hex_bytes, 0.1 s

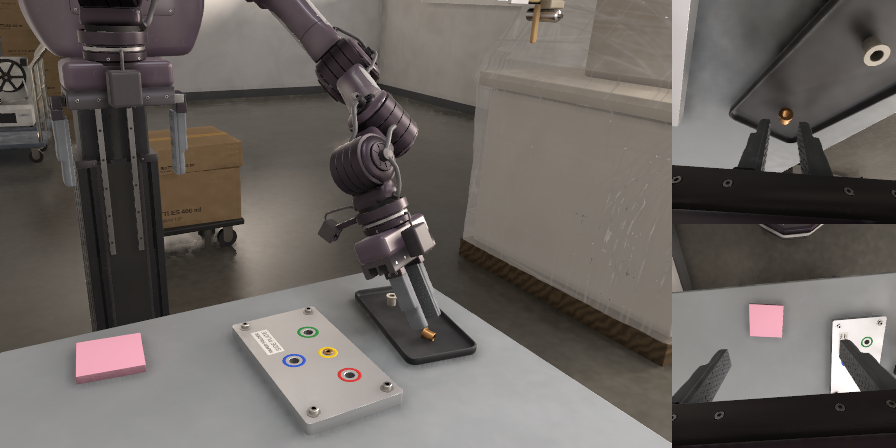R -235 192 668, 0 100 0, 87 0 49, 110. L 124 381 688, 41 87 -28, 57 0 82, 27. Camera 421, 1 35 94, 100 -3 0

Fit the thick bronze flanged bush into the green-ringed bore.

80080080080080080000083280884E800800800C82
